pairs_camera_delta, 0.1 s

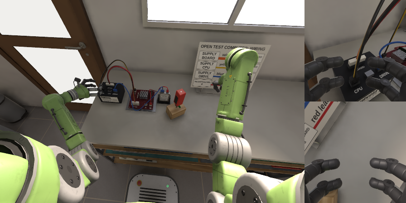R 383 -41 651, 30 40 87, 49 71 -50, 45, tips 18 -31 131, 18 30 131, -18 31 131, -18 -30 131. L -340 -105 785, 54 -43 72, 82 47 -33, 36, tips 18 26 131, 18 -26 130, -18 -26 130, -18 26 131. Base. Camera 1587, 0 -58 -81

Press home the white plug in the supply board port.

R: position x=+0 y=+0 z=+0 rotation rx=+0.0 ry=-0.1 rz=+0.0 grip=-1 thumb thumb_x=+0 thumb_y=+0 thumb_z=+0 index index_x=+0 index_y=+0 index_z=+0 middle middle_x=+0 middle_y=+0 middle_z=+0 ring ring_x=+0 ring_y=+0 ring_z=+0 | L: position x=+11 y=-8 z=+8 grip=-1 thumb thumb_x=+0 thumb_y=+0 thumb_z=+0 index index_x=+0 index_y=+0 index_z=+0 middle middle_x=+0 middle_y=+0 middle_z=+0 ring ring_x=+0 ring_y=+0 ring_z=+0 | base forward=+0 left=+0 turn_left=+0.0
